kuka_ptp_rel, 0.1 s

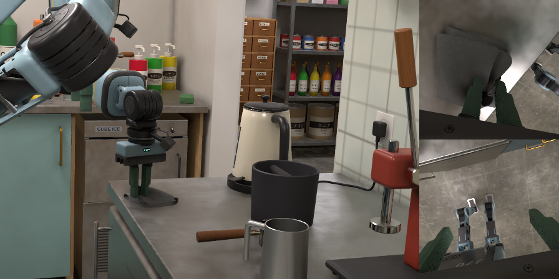R joints 155 44 -82 121 -49 103 -96, 324 -170 288, 0 0 -100, 0 -100 0, 110. L joints 123 28 -99 99 94 -83 -1, 504 105 25, -1 0 -100, -95 -33 1, 18. Torso joints 394. Camera 143 -1452 486, 31 93 -20, 95 -31 5

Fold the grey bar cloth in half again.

L: PTP_REL {A1 0.03, A2 0.22, A3 0.11, A4 1.43, A5 -0.13, A6 -0.04, A7 1.22}
